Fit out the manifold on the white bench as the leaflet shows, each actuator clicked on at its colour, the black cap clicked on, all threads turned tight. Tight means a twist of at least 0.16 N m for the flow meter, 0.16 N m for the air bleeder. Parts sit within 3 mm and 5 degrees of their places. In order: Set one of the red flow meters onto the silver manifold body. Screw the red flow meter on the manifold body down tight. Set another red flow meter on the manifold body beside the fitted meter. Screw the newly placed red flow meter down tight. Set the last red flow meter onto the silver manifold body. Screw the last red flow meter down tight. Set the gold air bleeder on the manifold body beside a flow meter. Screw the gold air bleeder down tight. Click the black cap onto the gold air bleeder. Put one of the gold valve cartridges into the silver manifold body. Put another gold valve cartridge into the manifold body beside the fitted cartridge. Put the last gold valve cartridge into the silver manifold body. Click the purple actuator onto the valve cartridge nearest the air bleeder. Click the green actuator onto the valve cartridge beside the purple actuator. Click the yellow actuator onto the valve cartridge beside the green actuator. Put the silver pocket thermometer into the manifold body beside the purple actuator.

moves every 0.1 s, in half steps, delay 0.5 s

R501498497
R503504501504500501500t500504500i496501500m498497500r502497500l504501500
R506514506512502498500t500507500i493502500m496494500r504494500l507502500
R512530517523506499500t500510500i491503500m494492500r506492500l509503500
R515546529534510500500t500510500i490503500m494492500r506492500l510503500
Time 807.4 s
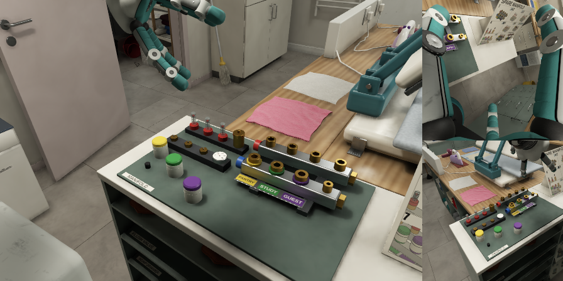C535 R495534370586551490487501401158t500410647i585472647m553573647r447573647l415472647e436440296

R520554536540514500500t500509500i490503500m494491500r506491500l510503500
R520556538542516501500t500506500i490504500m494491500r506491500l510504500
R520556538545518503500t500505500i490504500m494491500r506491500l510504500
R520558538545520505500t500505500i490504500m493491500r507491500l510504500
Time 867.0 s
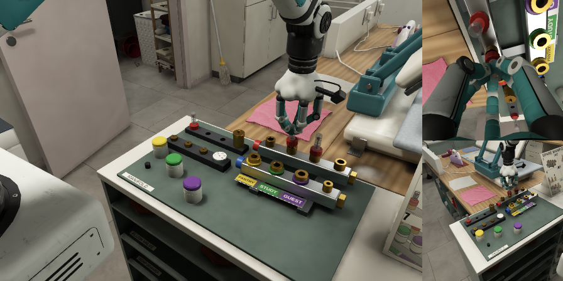C535 R546602410500600500409500542009t500492643i509494644m513504645r491511646l491497643e488482350

R497516497
hold
Rt500519486
R497510497
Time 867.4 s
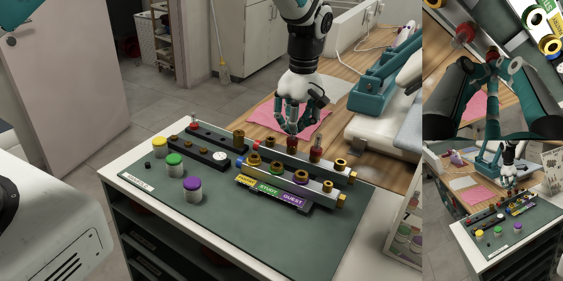C535 R547602410500600501426500567009t500492643i509494644m514504645r492512646l491498643e488482350

R497498497
R499492496
R504492499
R504494499t500514490i475511480m477483480r518475478l522507483
R502496499
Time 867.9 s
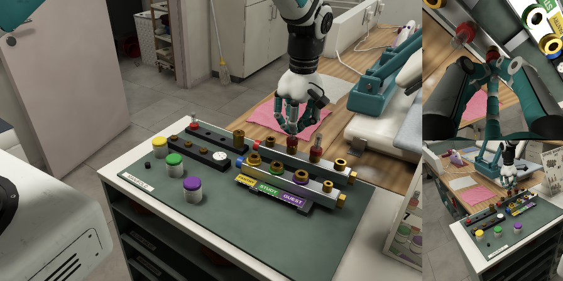C535 R547602410500600501426500568009t500492643i509494644m514504645r492512646l491498643e488482350

R499500498500482500500t500517488i472512477m475480476r520473474l525508479
R497502499500448500500t500519486i470513473m473478472r522471470l528509475
R497504497500424500500t500514490i475511480m477483480r518475478l522507482
R496504499500416500500r518476478
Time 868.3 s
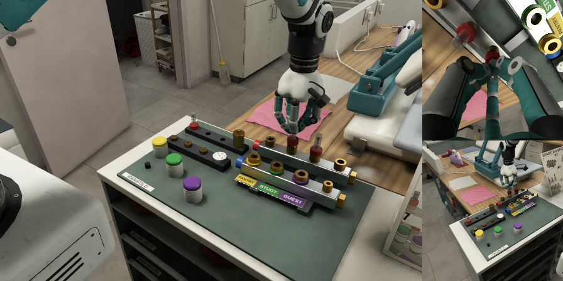C535 R547602410500600500426500568009t500492643i509494644m514504645r492511646l491498643e488482350

R493504498500414500500t500517488i472512477m475480477r520473475l525508479
R493504498500414500500t500520486i470513473m473479473r521472472l528510476
R491504497500414500500t500520485i469513472m474478472r523473471l528511474
R491506497500414500500m475477472r525475472l528512475
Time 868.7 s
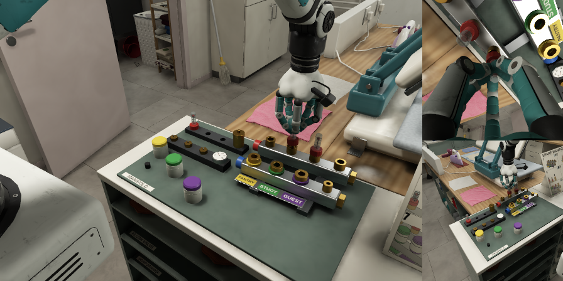C535 R547602410500600500412500548009t500491643i509494645m514504645r492511646l491497643e488482350

R491508497500432500500i470512473m476476472r527478473l527513475
R491514497500466500500m478474472l527515475
Rr530481474l527516475
R489514497m480472472
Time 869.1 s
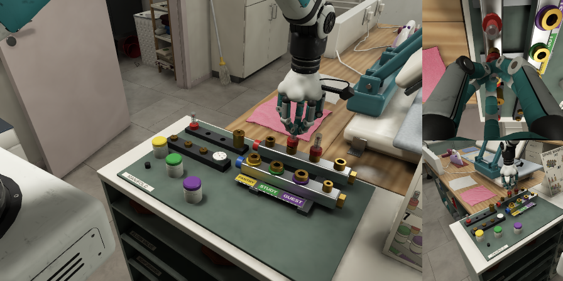C535 R548602410500600500401500488008t500491644i509495645m512505645r489508646l491495644e488482350

Rl526516475
Rm480472471r531482473
Ri470510473l525517476
R489508497m481471471r531482474
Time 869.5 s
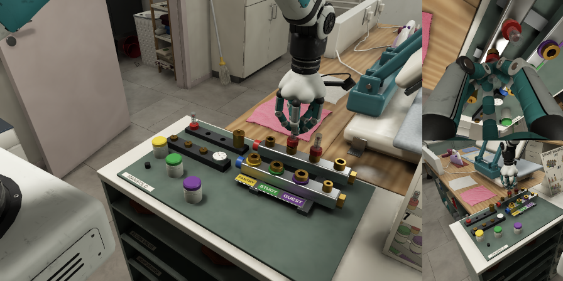C535 R548603410500600501412501452008t500491643i509497644m510507645r486505645l491494644e488482350

R489498497r532482474l525518477
R487492498t500520485m481470470
R484492501m480470468r532483473l524518477
R484492501
R487494500m481470470r532483474l523519478
R491496499500516500500m481470469
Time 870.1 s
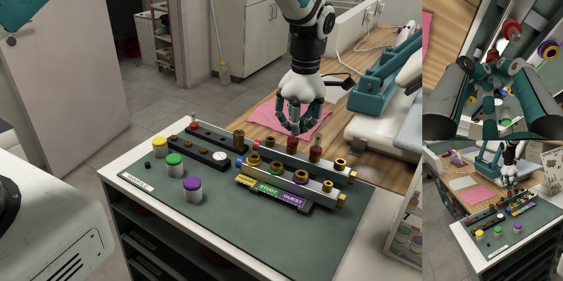C535 R548602410500600500412500452008t500491643i509497644m510507645r486505645l491494644e488482350

R497500499500550500500t500517488i472511476m480475474r528481476l520512482
R502504499500576500500t500513491i475511480m473484480r520477478l517504487
R502504499500584500500t500511493i477511482m473487482r513476481l513499491
R500502500500584500500t500513491i475512479m471485479r508469478l518497487
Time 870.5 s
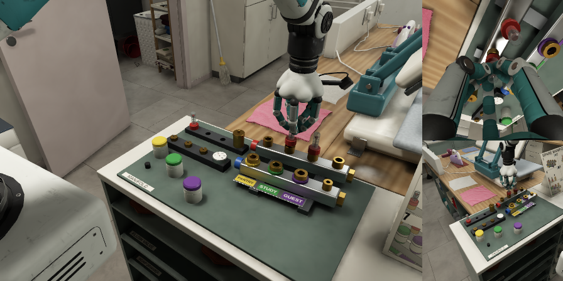C535 R546602411500600500412500452008t500492643i509495644m513505645r490510646l491498643e487481350

R500502500500584500500t500515489i472513477m469483476r510467476l520498485
R502502499500586500500t500516488i472513475m469482475r511467474l521499484
R503504497500586500500i472513476m469483476r511469475l520499484
R501508497500566500500t500515489m470484477r510469476l520499485
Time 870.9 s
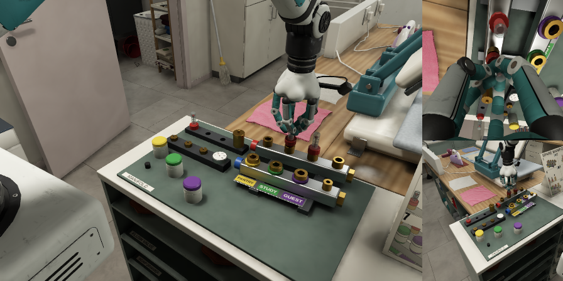C535 R546602411500600500401500490013t500493642i509493645m519501645r502517645l495506639e487482350

R501512497500532500500i473513477r510470477l519499485
R499514498
hold
hold
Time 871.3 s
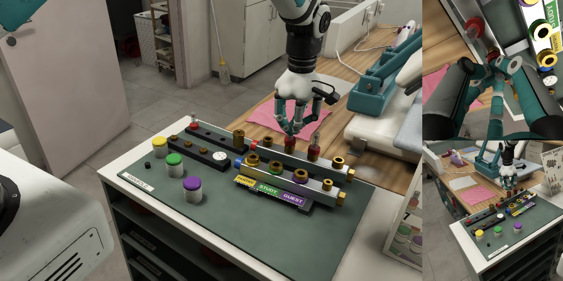C535 R546603411500600500418500557012t500493642i509493645m519500644r501515645l496504640e488483351

R499508498
R499502496t500511492i479510484m478485483r510479484l514500490
R497500497502500499500t500504498i492504496m492495496r503491496l505500497
R496500495t500499500i499500500m499500500r499500500l499500500
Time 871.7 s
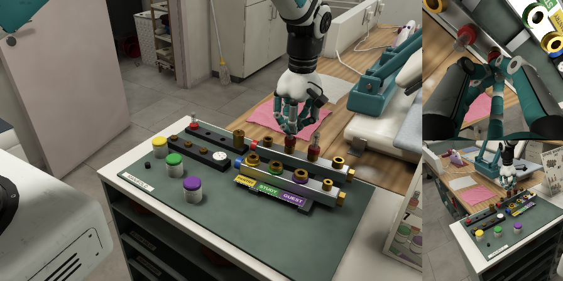C535 R547603411500600499427500568012t500493642i509493645m519500644r501515645l496504639e488483351

R494500494i500500499m500501500r499500500
R494502494t500500499i500500499r499500499
R496500495t500500499m498500499l499499500
Rt500498499i501499499m499501498r498501499l497498500
Rt500495501i504500500m499505499r494502500l492495503
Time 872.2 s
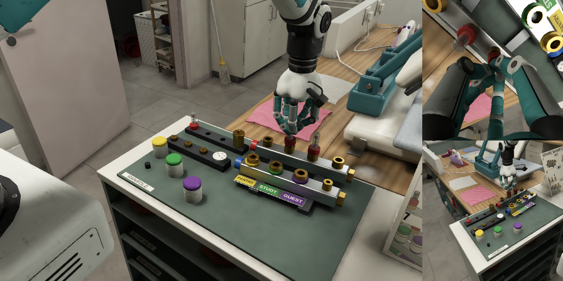C535 R546602411500600500427500568014t500492643i510492645m520500645r501516645l495504640e487482350

Rt500493502i505501500m496508500r491501501l490493505
Rt500493503i505502501m496508502r490500502l491493506
Rt500495502m494508502r494498501l493495504
Rm494507502l496497503
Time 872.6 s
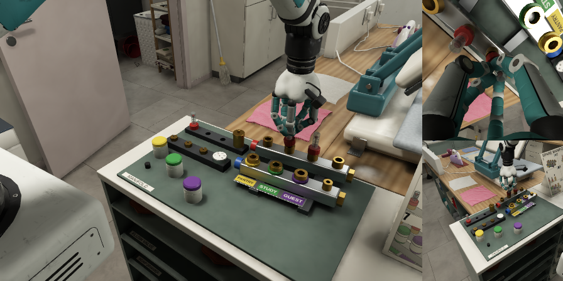C535 R545603411500600500427500568018t500490643i512492646m522503646r500518645l494504640e487482350

Rt500495501i504500500m496507500r498501500l495497501
Rt500494501i506499501m500506500r497503501l494497501
R499500498i505499500
Rr498502500
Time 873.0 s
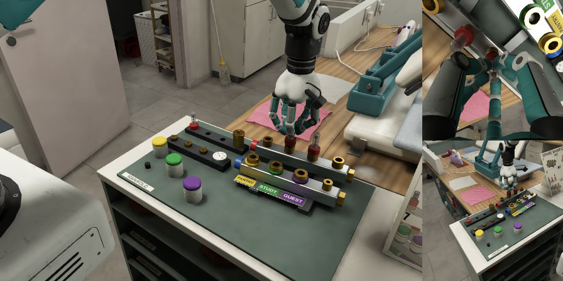C535 R546603411500600500427500568024t500482645i517493646m518510646r490518646l484496645e487482350

hold
Rm500501500
hold
hold
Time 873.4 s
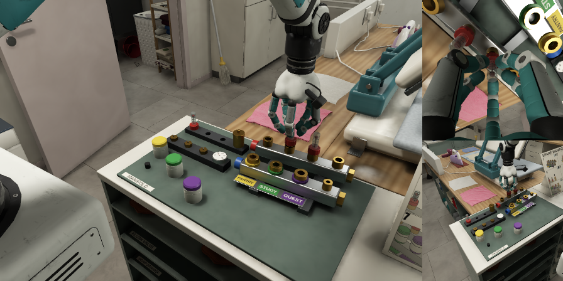C535 R545603411500600500427500568030t500477647i522493646m514518646r487519647l479493646e487482350

R499498498500484500500
R499498498500444500500
R499498498500410500500
R499498498500398500500
R499498498500396500500
R499498498500396500500
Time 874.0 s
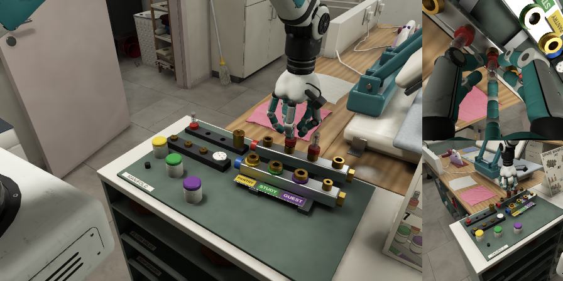C535 R545603411500600500426500567034t500475647i524492646m515520647r486520646l476492647e487482350

R499498496500398500500
R499498496500426500500
R499498498500468500500
hold
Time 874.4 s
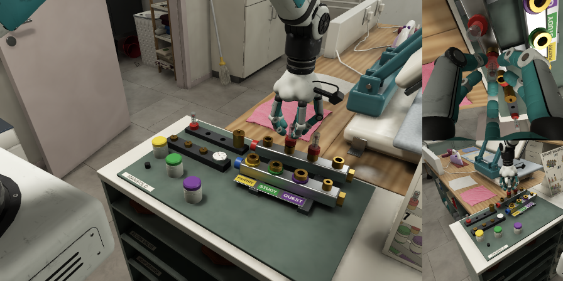C535 R546603411500600500400500510034t500475647i524492646m515520647r486520646l476492647e487482350

hold
Rt500501500l501500500
Rt500505500i497501500m498497500r502497500l504501500
Rt500508500i493502500m495494500r504494500l508503500
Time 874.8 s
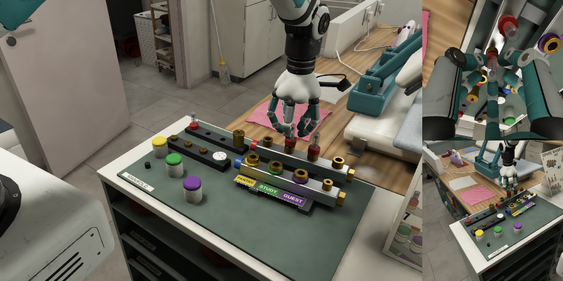C535 R545603411500600500413500450034t500475647i524492646m515520647r486520646l476492647e487482350

Rt500511500i490503500m494492500r506492500l510504500
Rt500506500i489504500m493491500r506491500l506502500
Rt500506500i495502500m497495500r503496500l506502500
Rt500501500i495502500m497496500r503496500l505501500
Rt500507496i493502495m496494495r504494495l509503495
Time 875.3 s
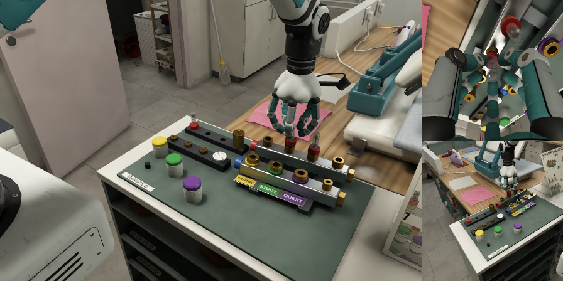C535 R545603411500600500413500450032t500476647i523492646m515520647r486520646l477492647e487482350

Rt500513492i483505489m490486489r510486489l517505488
Rt500512493i486504490m492488490r508488491l515505490
hold
Rt500512493i485505490m491487490r509487490l516505489
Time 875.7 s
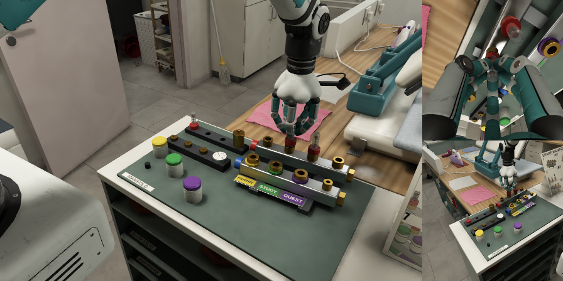C535 R546603411500600500413500450013t500486648i514496647m508511647r492512647l486496648e487482350

Rt500513492i484505489m490486489l517505488
R499498498i483505489r510486489l518505488
Rt500514492
R499500498t500514491i482505488m489485488r511485488l519506487
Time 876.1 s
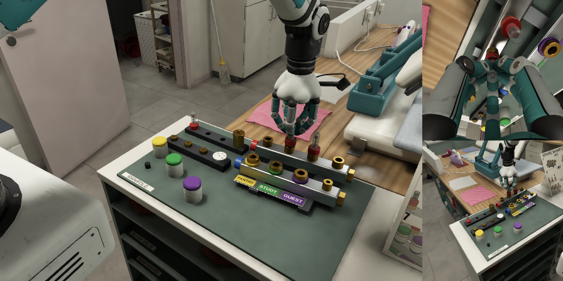C535 R546603411500600500413500450009t500487646i512496646m507510646r493510646l488496646e487482350

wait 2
R499502498500544500500i481505488m489484488
R499502498500588500500t500515491i480506487m488484487r511484487l520506486
R499502496500606500500t500517489i478507484m486481484r513481484l523506483
R499502496500608500500t500520487i475508481m484479481r514479482l526506481
R499502496500610500500t500522485i473509478m483477478r515477479l528507478
R499502496500610500500r515476479l529507478
R499502498500610500500i473509478
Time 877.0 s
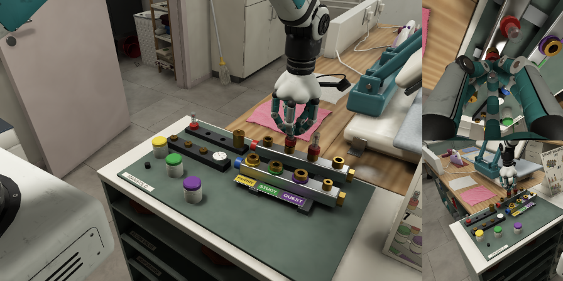C535 R546603411500600500405500470009t500487646i512496646m508510646r494511645l488497646e487482351

R499502498500610500500i472509478m482477478l529507477
R499502496500610500500
R499502496502610499500
R499502496502610499500
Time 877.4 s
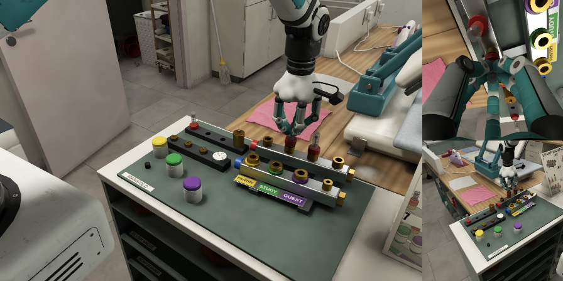C535 R546603411500600500407500537009t500488646i512496645m508510645r494510645l488497646e487482350

R499502496500608500500
R499502498501608502500
R499502498501610502500i472510478r515476478l530506477
R499502496500610500500
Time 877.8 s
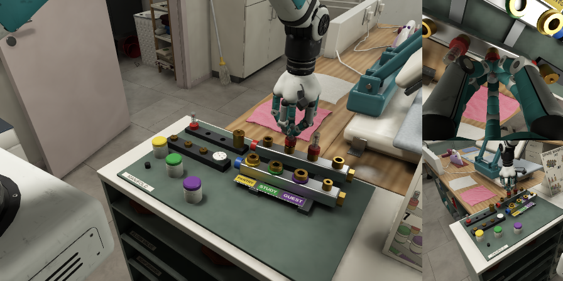C535 R546604411500600500472500596008t500488646i512496645m507509645r494510645l488497646e487482350

R499502496500610500500
R499502498500610500500
R499502498500610500500
R499502496500610500500
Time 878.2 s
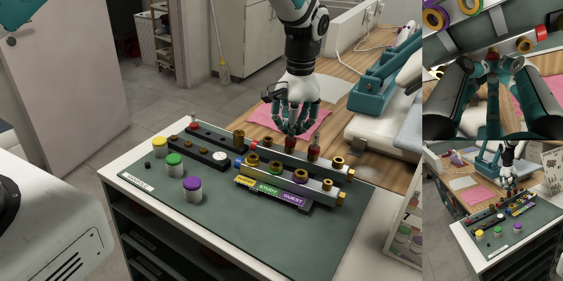C535 R546604411500600500549500587008t500488646i512496645m507509645r494510645l488497646e488483350

R499502496502610499500
R499502498502610499500
R499502498500608500500t501523484l530505476
R499502498500608500500
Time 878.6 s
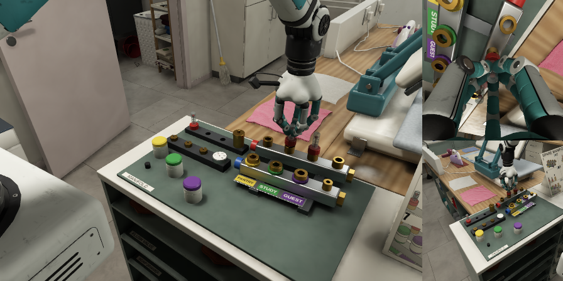C535 R546604411500600500594500535008t500488646i512496645m507509645r494510645l488497646e488483351

R499502498500610500500
R499502498500610500500
R499502498500610500500
R499502498500610500500
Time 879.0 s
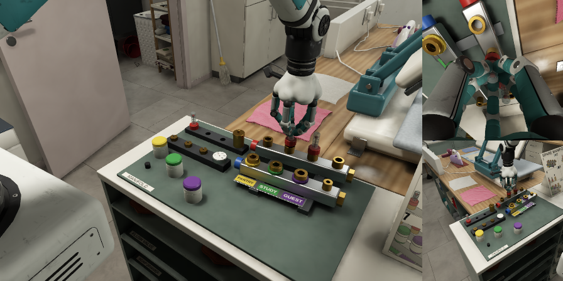C535 R546604411500600500590500457008t500488646i512496645m507509645r494510645l488497646e488482350

R499502498500610500500
R499500498500590500500t500513492i483506489m489486489r509485489l518503488
R499496498500548500500t500501499i498501499m499499499r501498499l502500499
R499494498t500499500i501500500m500501500r500501500l499500500
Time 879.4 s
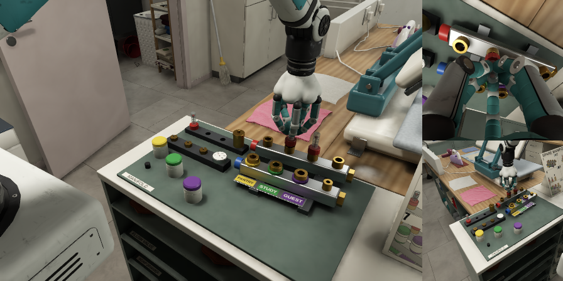C535 R546604411500600500523500403008t500488646i512496645m507510645r494510645l488497645e488483350

hold
Rt500500499i500500499m500500499r500500499l500500499
Rt500499499i500500499m500500499l500499499
Rt500496499i503499499m502503499r497503499l497498499
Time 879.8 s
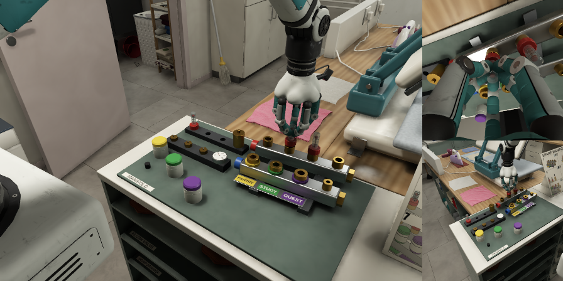C535 R546604411500600500459500409009t500488646i512496645m508510645r494510645l488497645e488483350

Ri504499499l496498499
R499498498500472500500t500497500i503499500l497499500
R499498496500430500500t500498501i502499501m501502501r498502501l497499501
R499498496500402500500i502499501m501502501
R499498498500392500500i502499501m501502501l498499501
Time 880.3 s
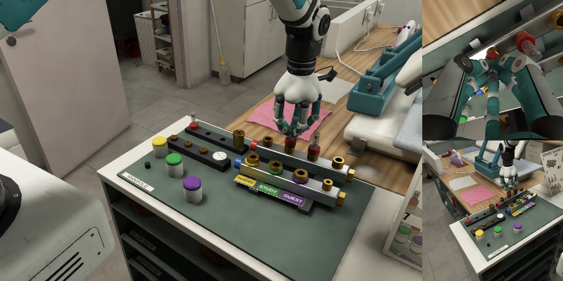C535 R546603411500600500454500411014t500485646i514495646m509512646r493513645l486496646e487482350

R499498498500392500500t500499500r499501501
R499498498500392500500t500499500i501500501m501501501r499501501
R499498498500392500500
R499500498500392500500
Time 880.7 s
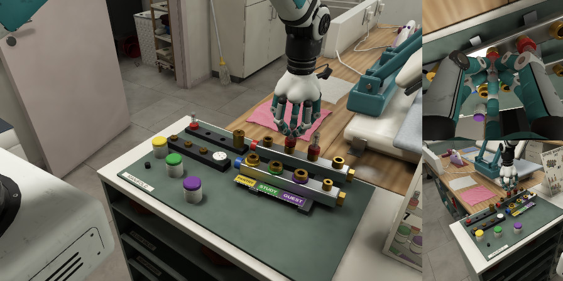C535 R545603411500600500485500401021t500481646i518494645m511515645r490515645l482495645e487482350

R499500498500392500500
R499498498500392500500
R499498498500392500500
R499498498501392502500
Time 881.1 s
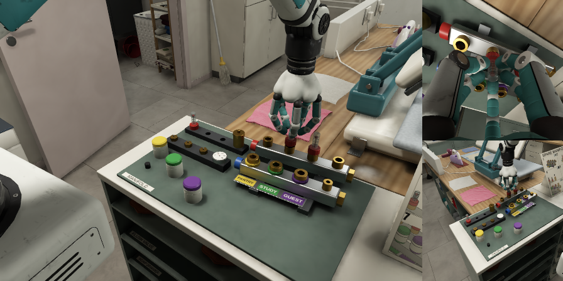C535 R546603411500600500560500420024t500480646i519494646m512516646r489516646l481494646e487482350

R499498496501392502500
R501498496500392500500
R499498498500392500500
R499498498500392500500
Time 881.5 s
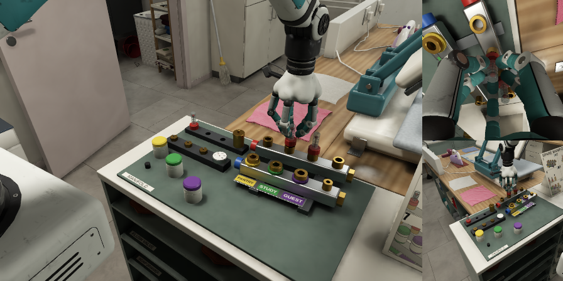C535 R546603411500600500599500488025t500480646i520494647m512516647r489516646l481494646e487482350

R499498498500392500500
R499498498500392500500
R499498498500392500500
R499498498500392500500
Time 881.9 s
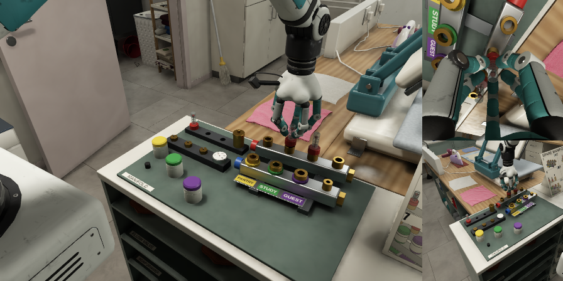C535 R546603411500600500578500563025t500480646i520494647m512516647r489516646l481494646e487482350

R499498498500392500500
R499498498500392500500
R499498498500392500500
R499498498500392500500
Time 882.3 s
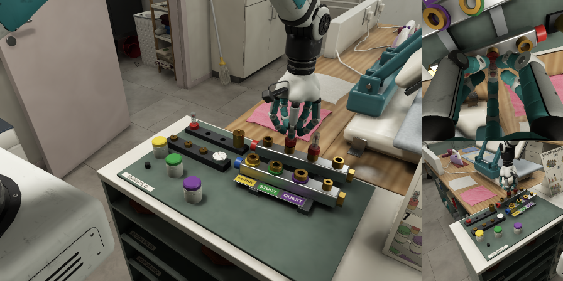C535 R546603411500600500510500600025t500480646i520494647m512516647r489516646l481494646e487482350

R499498498500392500500t500502500i497501500m498498500r501498500l502500500
R499498496500392500500t500506500i495501500m497496500r502496500l505502500
R499498496502392499500t500507500m497496500l504501500
R499498498502392499500t500504500i495502500m497496500r503496500l504501500
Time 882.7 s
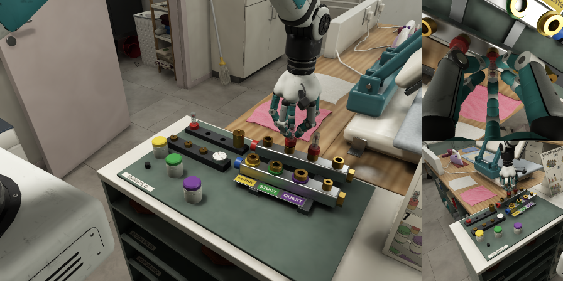C535 R546603411500600500443500582025t500480646i520494647m512516647r489516646l481494646e487482350

R499498498500400500500t500504500i495502500m497496500r503496500l504501500
R499500498500436500500t500499500m497496500r503496500l504501500
R499502498500476500500t500504498i493502496m496494496r504495497l506502497
R499504498t500514491i480506486m488483486r512484486l518507487
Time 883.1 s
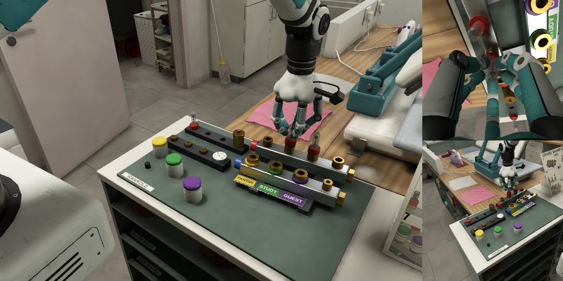C535 R546603411500600500401500517021t500482646i518494647m511515647r489515646l482494646e487482350

R499504498500508500500t500523485i470509475m482475475r519476476l528511477
R499502498500546500500t500521486i471509477m483476477
R499502498500586500500t500521485i470509475m482475475r519476476l528510477
R499500498500606500500t500521485
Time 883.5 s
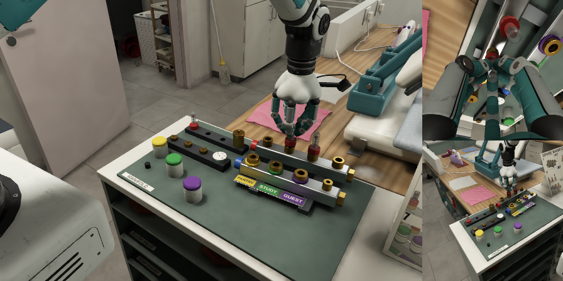C535 R546603411500600500412500452013t500486647i513496647m508512648r491511647l486495647e487482350

R499500498500610500500m482474475l528510477
R499500498500610500500t500522485i469509475r520475475l529510476
R499500498500608500500t500522484i469509474m481474474r520475474l529511475
R499500498500610500500
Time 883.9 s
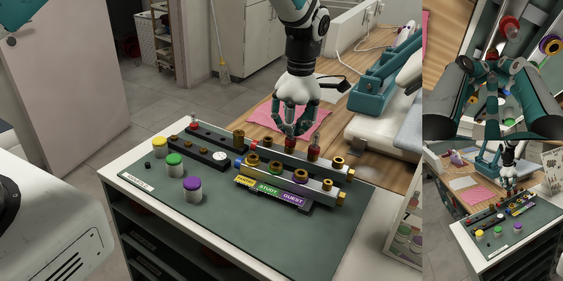C535 R546604411500600500407500462009t500488645i511497646m507510646r492510645l488496645e488483351

R499500498500610500500
R499500498500610500500
R499500498500610500500i468509473m481473473
R499500498500610500500
